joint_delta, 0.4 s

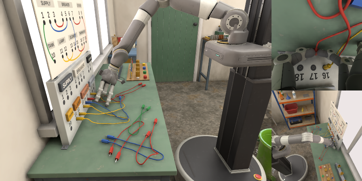R joints 29 64 27 89 -48 6 -77, 783 -50 13, 50 17 -85, -19 98 8, 4, tips 0 -16 158, 30 117 163, 0 11 160, -30 110 168. Torso joints 819. Camera 623 925 479, -5 -91 -41, -100 8 -4

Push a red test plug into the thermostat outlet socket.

R432410414568562462594496t500521486i500488508m500469477r500488508
